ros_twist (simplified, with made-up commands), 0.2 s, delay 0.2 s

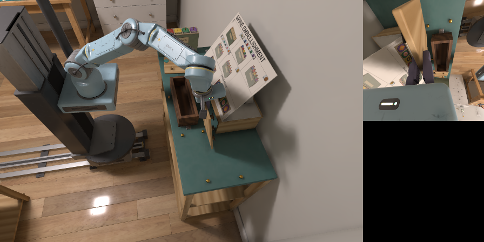R 612 -370 1062, 20 2 -98, -98 -9 -20, 7. Base. Camera 459 -832 1670, 8 55 -83, 99 -9 4

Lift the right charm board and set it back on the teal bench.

twist: {linear: {x: -0.009, y: -0.029, z: -0.045}, angular: {x: -0.01, y: -0.10, z: 0.00}}
gripper: {position: 0.000}
cmd_vel: {linear: {x: 0.000, y: 0.000}, angular: {z: 0.00}}
